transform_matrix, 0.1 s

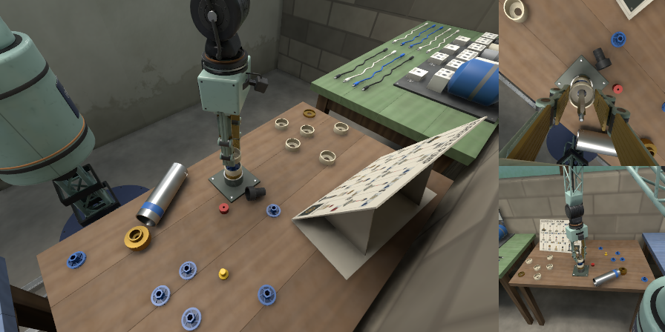R 405 -511 137, -1 1 -100, -80 -59 0, 51. Camera 136 -888 584, 44 50 -74, 75 -67 0
matrix: 0.594 -0.804 -0.009 0.405 -0.804 -0.594 0.010 -0.511 -0.013 0.001 -1.000 0.137; gripper: 0.051

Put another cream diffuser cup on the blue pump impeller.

matrix: 0.594 -0.804 -0.001 0.405 -0.804 -0.594 -0.001 -0.511 0.001 0.002 -1.000 0.115; gripper: 0.042
